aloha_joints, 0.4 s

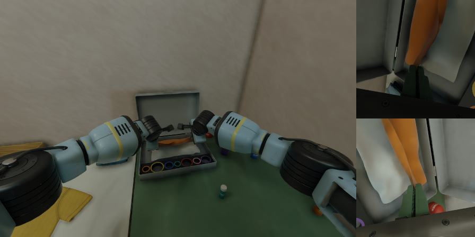R joints 114 20 -86 58 60 -58 -50, 782 -160 861, 61 5 -79, 79 7 61, 2. L joints 119 4 -97 52 60 -61 -27, 763 48 861, 61 4 -79, -79 -6 -61, 3. Torso joints 346. Base. Head -7 28. Camera 225 -11 1275, 88 -11 -47, -12 -99 0
[2.082, 0.068, -1.701, 0.901, 1.049, -1.072, -0.479, 0.02, 1.992, 0.343, -1.495, 1.009, 1.047, -1.004, -0.871, 0.02, 0.346, 0.000, 0.000, 0.000, -0.125, 0.484]

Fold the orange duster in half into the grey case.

[2.042, 0.050, -1.641, 0.850, 1.206, -1.197, -0.606, 0.04, 1.973, 0.319, -1.477, 0.960, 1.188, -1.168, -0.970, 0.04, 0.346, 0.000, 0.000, 0.000, -0.125, 0.484]
